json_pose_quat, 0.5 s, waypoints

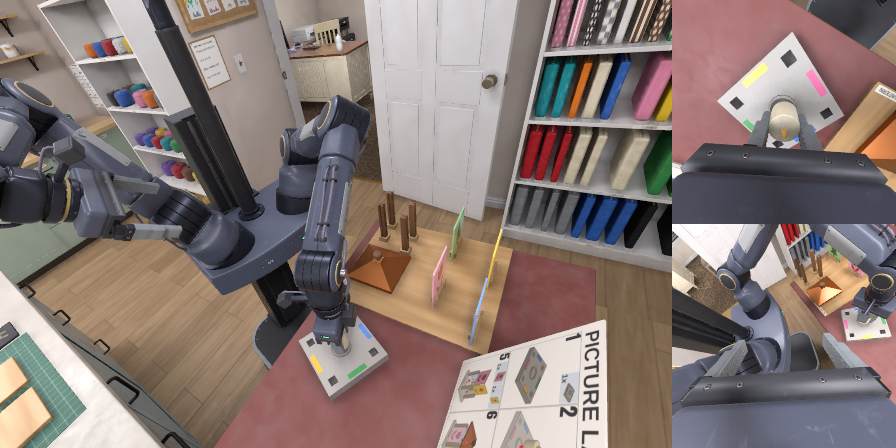R 256 -240 402, -10 74 -66, 94 -15 -31, 110. L 501 -111 59, 0 0 -100, -55 83 0, 37. Base. Camera 815 -277 663, -63 45 -63, 69 70 -18
{"right": {"position": [0.256, -0.240, 0.402], "rotation": [0.360, -0.733, -0.541, -0.198], "gripper": 0.110}, "left": {"position": [0.501, -0.111, 0.059], "rotation": [0.000, 0.289, -0.957, 0.000], "gripper": 0.037}, "base": [0.000, 0.000, 0.000]}

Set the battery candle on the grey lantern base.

{"right": {"position": [0.255, -0.240, 0.402]}, "left": {"position": [0.501, -0.113, 0.050], "rotation": [0.000, 0.289, -0.957, 0.001], "gripper": 0.000}}
